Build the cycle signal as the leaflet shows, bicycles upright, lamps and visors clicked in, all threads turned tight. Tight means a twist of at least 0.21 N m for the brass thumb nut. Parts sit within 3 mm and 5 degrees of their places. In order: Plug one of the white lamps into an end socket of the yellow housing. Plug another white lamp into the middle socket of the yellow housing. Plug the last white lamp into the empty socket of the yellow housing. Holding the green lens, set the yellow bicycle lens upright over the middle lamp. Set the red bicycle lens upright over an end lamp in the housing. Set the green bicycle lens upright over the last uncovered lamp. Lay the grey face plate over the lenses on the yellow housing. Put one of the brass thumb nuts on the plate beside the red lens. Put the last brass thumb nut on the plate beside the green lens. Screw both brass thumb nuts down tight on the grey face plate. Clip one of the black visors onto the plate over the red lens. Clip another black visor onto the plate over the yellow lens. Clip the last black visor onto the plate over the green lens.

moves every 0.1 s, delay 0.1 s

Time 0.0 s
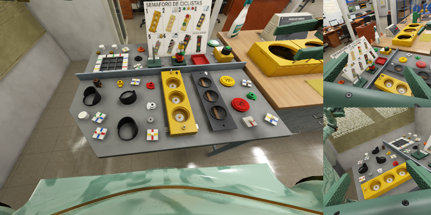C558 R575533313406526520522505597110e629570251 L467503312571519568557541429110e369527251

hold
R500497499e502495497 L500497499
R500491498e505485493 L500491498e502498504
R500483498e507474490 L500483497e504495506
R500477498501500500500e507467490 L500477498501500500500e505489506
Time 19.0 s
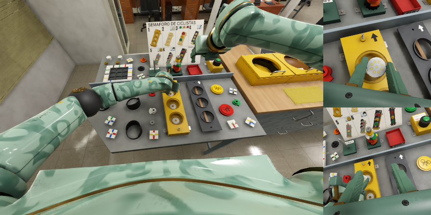C558 R543569356496576565600500506056e611536292 L517623361526575560592500460036e439571294

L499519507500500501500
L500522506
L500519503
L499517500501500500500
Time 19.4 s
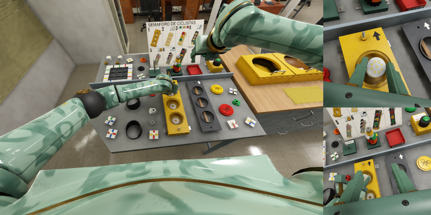C558 R543569356496576565600500506056e611536292 L517631363526576560592501460036e443573292

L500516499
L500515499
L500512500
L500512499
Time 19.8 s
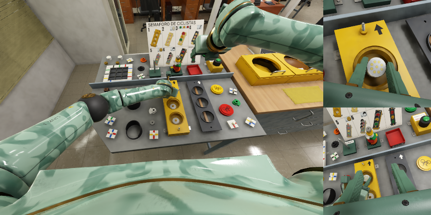C558 R543569356496576565600500506056e611536292 L516638363525575561592502460036e445576291

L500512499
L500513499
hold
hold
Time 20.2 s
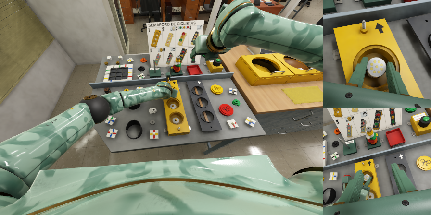C558 R543569356496576565600500506056e612536293 L517638364526574562592502460036e445576291

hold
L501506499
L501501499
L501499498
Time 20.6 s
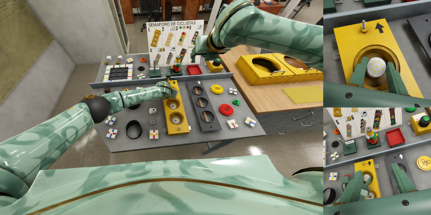C558 R543569356496576565600500506056e611536292 L516638363526575561592502460036e445576291

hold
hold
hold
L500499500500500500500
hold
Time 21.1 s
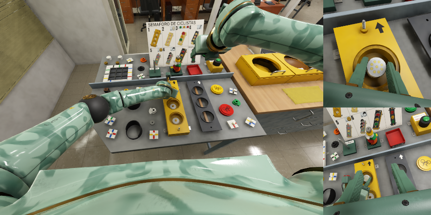C558 R543569356496576565600500506056e611536292 L516638363526575561592502460036e445576291

hold
hold
L500499499500500500510
L500499499500500500508
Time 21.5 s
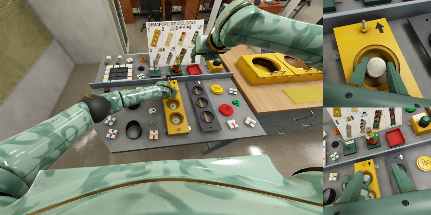C558 R543569356496576565600500506056e611536292 L516638363526575561592501460046e445576291

hold
L500500500
hold
hold
hold
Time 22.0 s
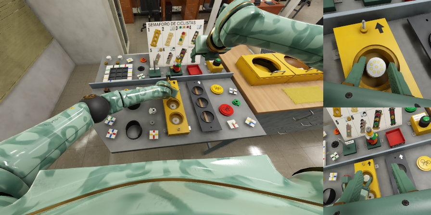C558 R543569356496576565600500506056e611536292 L516638363526575561592502460044e445576291

hold
L499487499
L496474498499500500500
L485469495498497500500
L471471492498493500500
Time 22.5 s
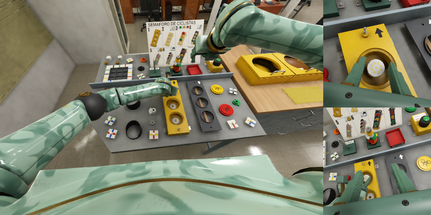C558 R543569356496576565600500507056e611536292 L514630362525576561592501461044e439573292

L459473489497491500500
L452474488497490501500
L449475488497489501500
L448475487497488501500
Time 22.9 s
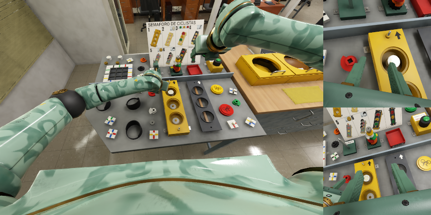C558 R543569356496576565600500507056e611536292 L495618358516578561597500475044e422570291

L448474487497488500500
L448475487498488500500
L448475487498488501500
L448475487498488501500
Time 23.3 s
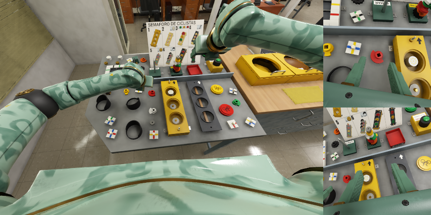C558 R543569356496576565600500507056e611536292 L473608352505580560600500491044e405565287

L449474488498488501500
L449475487499488501500
L448474487499488501500
L448474487500488501500
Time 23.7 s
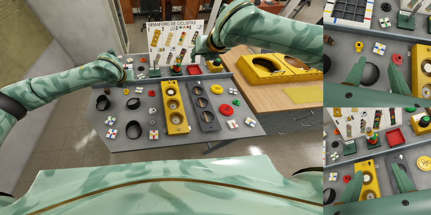C558 R543569356496576565600500507056e611536292 L452597347495580559600500508044e391558280

L448474487500487501500
L448475487500487500500
L448474487500488500500
L448474487501488501500
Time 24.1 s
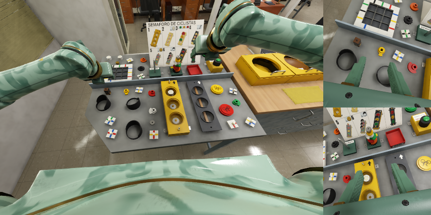C558 R543569356496576565600500507056e611536292 L430586341485580558597500525044e379550269

L448474487502488501500
L449474488502488501500
L450474488502488501500
L453476488502489501500
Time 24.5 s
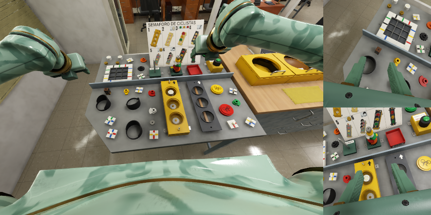C558 R543569356496576565600500507056e611536292 L409575336474578557591500541044e370543257

L462481490501492501500
L473486493501494501500
L486492497
hold
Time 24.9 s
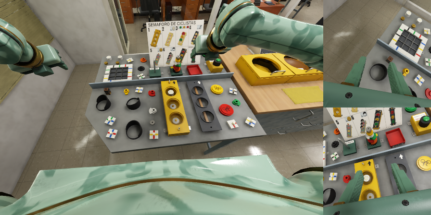C558 R543569356496576565600500506056e611536293 L397569333468577556587500549044e367540249

hold
hold
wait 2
B500503499
B501509498
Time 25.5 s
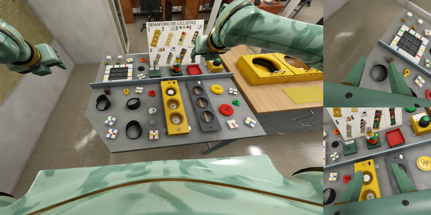C558 R543569356496576565600500506056e611536292 L397569333468577556587501549044e367540249

L499500499 B502516496
B502522495
B503528493
B503533492
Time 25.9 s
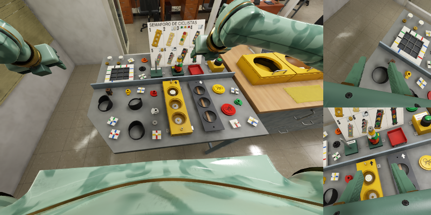C558 R543569356496576565600500507056e610536292 L397569333468577556587501549044e365540249

B504539490
B505544489
B505548488
B505551488
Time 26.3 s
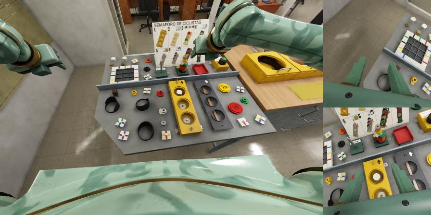C558 R543569356496576565600500507056e609536292 L397569333468576556587501549044e364540250

B506555487
B506557486
B506559485
B506560485
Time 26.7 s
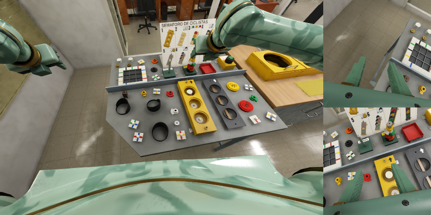C558 R543569356496576565600500507056e609536292 L397569333468577556587501549044e364540250

B507561485
B507560486
B506559486
B506557486
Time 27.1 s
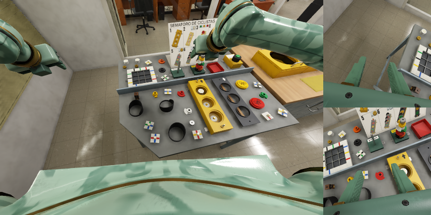C558 R543569356496576565600500506056e609536292 L397569333468577556587501549044e364540250

B506555486
B505551487
B505547489
B504543490
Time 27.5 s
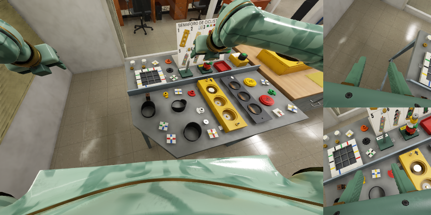C558 R543569356496576565600500506056e610536292 L397569333468577556587500549044e365540249

B504539491
B503533492
B503527493
B502521495
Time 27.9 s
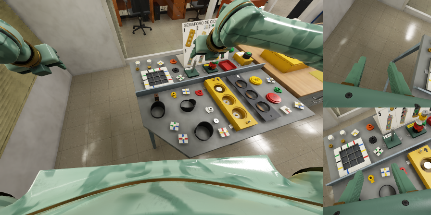C558 R543569356496576565600500506056e611536292 L397569333468577556587500549044e366540249

B502515496
B501508498
B501504499
B502508498
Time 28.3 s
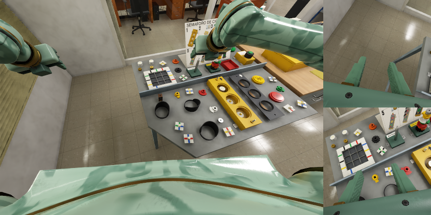C558 R543569356496576565600500506056e612536292 L397569333468577556587500549044e367540249

B504517495
B506527493
B509536491
B512544488
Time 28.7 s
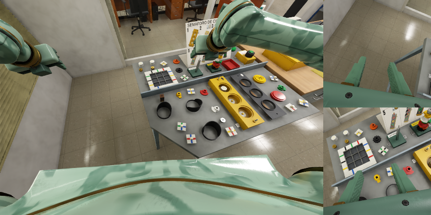C558 R543569356496576565600500507056e609536293 L397569333468576556587501549044e364540250

B513551486
B514556485
B516560484
B517562483
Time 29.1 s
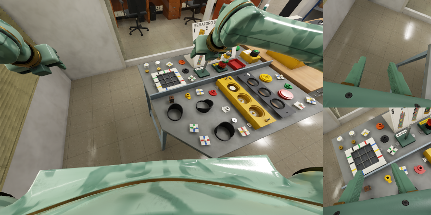C558 R543569356496576565600500507056e608536293 L397569333468576556587501549044e363540251

B516562483
B516561484
B515559484
B514555485
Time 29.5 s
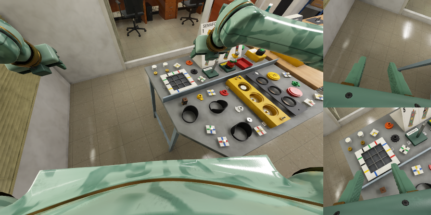C558 R543569356496576565600500506056e609536292 L397569333468577556587501549044e364540250

B513549487
B511542489
B509534491
B506525493
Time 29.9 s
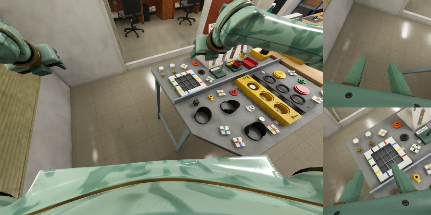C558 R543569356496576565600500506056e611536292 L397569333468577556587500549044e366540249

B504516496
hold
B502502499
B505502499
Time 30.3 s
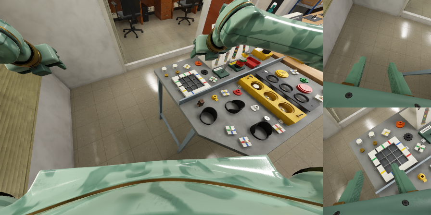C558 R543569356496576565600500506056e612536293 L397569333468577556587500549044e367540249

B508504498
B511506497
B514509495
B518510495
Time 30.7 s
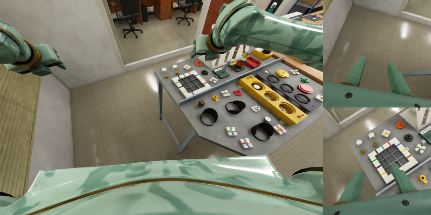C558 R543569356496576565600500506056e611536293 L397569333468577556587501549044e366540250

B520511494
B522513493
B524514492
B526515492
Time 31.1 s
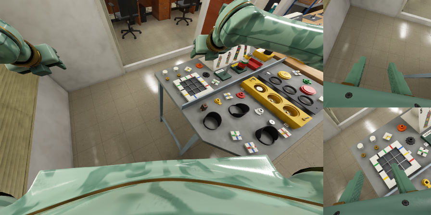C558 R543569356496576565600500506056e611536293 L397569333468576556587501549044e366540251

B528516492
B529516492
B530516491
B530517491
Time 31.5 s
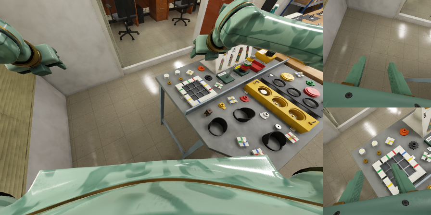C558 R543569356496576565600500506056e611536294 L397569333468577556587501549044e366540251

B530517491
B529517491
B529517491
B528516492
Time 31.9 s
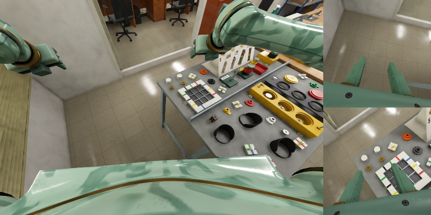C558 R543569356496576565600500506056e611536294 L397569333468577556587501549044e366540251

B526515492
B524514493
B523513493
B521511494
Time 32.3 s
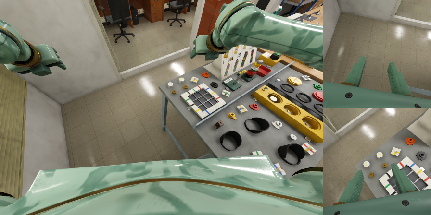C558 R543569356496576565600500506056e611536293 L397569333468577556587501549044e366540250

B518510495
B514509496
B512507496
B509505497
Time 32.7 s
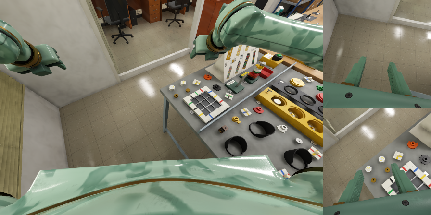C558 R543569356496576565600500506056e611536293 L397569333468577556587501549044e367540249

B505503498
hold
hold
hold
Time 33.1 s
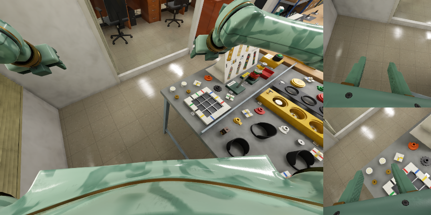C558 R543569356496576565600500506056e611536292 L397569333468577556587501549044e367540249

hold
hold
hold
hold
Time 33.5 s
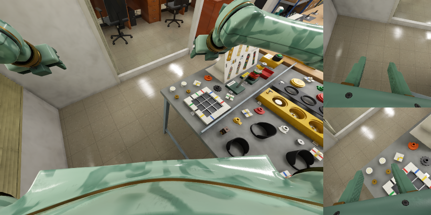C558 R543569356496576565600500506056e611536292 L397569333468577556587501549044e367540249

R500510502 L510499501499504500540
R499522507 L521500505498509499540
R499533511 L531500508498513499540
R499540514 L538500509498516499521
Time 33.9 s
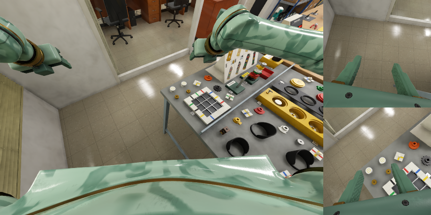C558 R543575358496576565600500506056e610540293 L403569334473578557591501542086e368540253

R499545514 L542500509498518499500
R498547514 L543500509498519498500
R498547515501500501500 L542500510499519498500
R498547515 L542500510501519499500
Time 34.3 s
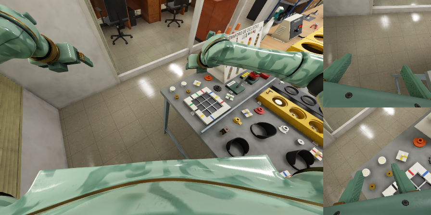C558 R542594364496576565600500506056e607550294 L420569338490580559599500517098e372542261

R498547514 L543499510502518499500
R498546514 L543499509502518499500
R499544514 L543499509503518499500
R499541513 L542499509504518499500
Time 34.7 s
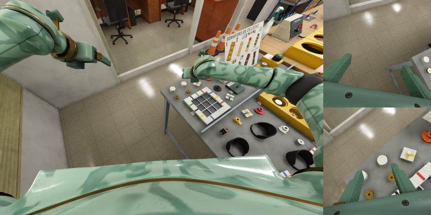C558 R541614370496576565600500506056e601560295 L438569343507579561599499490098e378546270

R499532510 L541499509505518499500
R499522507 L538499508505517499500
R499511503 L530498506505513499500
R500503501 L521498504504508499500
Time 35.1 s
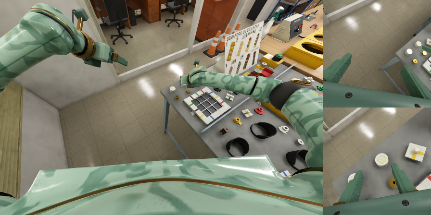C558 R541627374496576565600500506056e597565295 L455569347523575562594500466098e384549276

L511499502502504499500
hold
hold
hold
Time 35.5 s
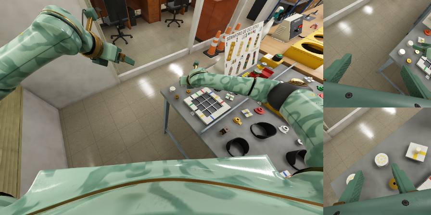C558 R541627374496575565600500507056e597565295 L459569348527573563592500461098e385550277

hold
hold
R501499499 L500499499
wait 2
R500499499
hold
R500500501
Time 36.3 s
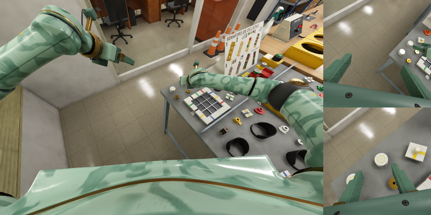C558 R541627374496575565600500507056e598565295 L459569348527573563592500461098e385550277

R503507507
R505515513
R504519516
R503518516
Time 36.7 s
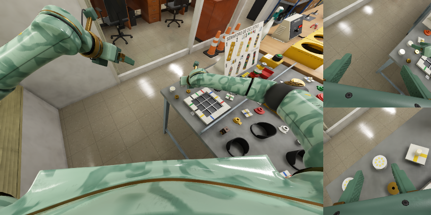C558 R543632379496576565600500506056e594566296 L459569348527573563592500461098e385550277

R501516515
R500515513
R500514512
R500512510
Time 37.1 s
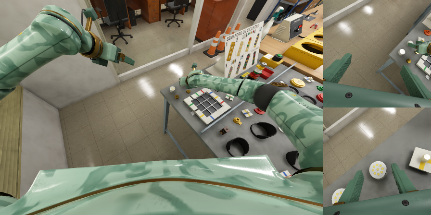C558 R543639385496576565600500507056e588569298 L459569348527573563592500461098e385550277

R500507506
hold
hold
hold
R500501500 L500500499
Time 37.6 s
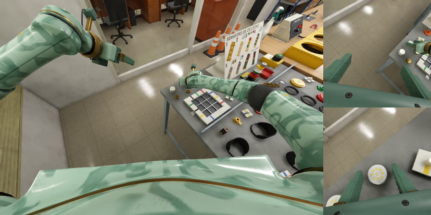C558 R543641387496575565600500507056e585570298 L459569348527573563592500461098e385550277

R499502500500501500460
R499502499500500500460
R500500499500500500460
R501500499500500500490
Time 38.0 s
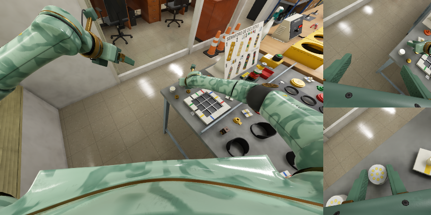C558 R543642387496575566600500506036e585570298 L459569347527573563592500461098e385550277

R501500500500500500490
R501500500500500500490
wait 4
R501488499
R504475498499502500500
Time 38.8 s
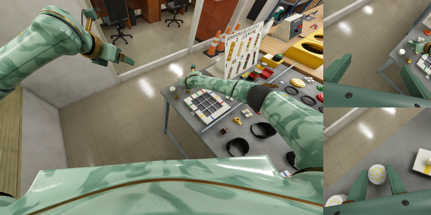C558 R543641387496576565600500506036e586569298 L459569347527573563592500461098e385550277

R514465494498505501500
R527465490497508501500
R541474487496511501500e533480492
R550484486495512501500
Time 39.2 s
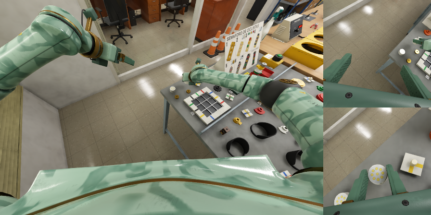C558 R551628384501577563600501498036e597562296 L459569347527573563592500461098e385550277

R554491486495513501500
R555495486496513501500
R556497486496513501500
R556498485496512501500
